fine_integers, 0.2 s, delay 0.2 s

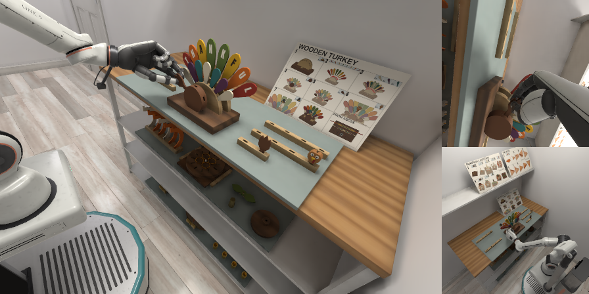R 588 89 984, 58 -73 -36, 81 58 13, 0, tips 24 73 168, 30 93 178, 6 93 179, -14 57 94, -30 56 85. Base. Camera 245 -550 1297, 54 54 -65, 78 -62 12
58754,8878,98429,9810,17165,-5041,0,2443,7308,16827,3010,9272,17840,622,9296,17856,-1433,5707,9402,-3018,5565,8454,0,0,0

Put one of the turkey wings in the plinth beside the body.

58830,8260,98230,9813,17158,-5051,0,2453,8244,16358,2964,8341,17592,638,8935,17761,-1442,5709,9412,-3041,5573,8410,3,-3,-2
